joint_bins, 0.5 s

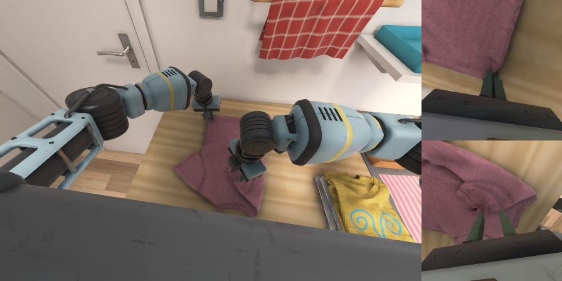R joints 105 25 -97 117 78 -84 -27, 376 -56 75, 0 1 -100, -86 -50 -1, 33. L joints 100 11 -94 51 83 -61 41, 666 79 18, 21 -17 -96, 2 99 -17, 3. Torso joints 435. Base. Head 8 55. Camera 170 10 534, 57 8 -82, 14 -99 0

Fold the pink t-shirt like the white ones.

129 121 127 111 131 132 72 77 128 128 128 128 128 128 128 13 128 128 128 128 128 128
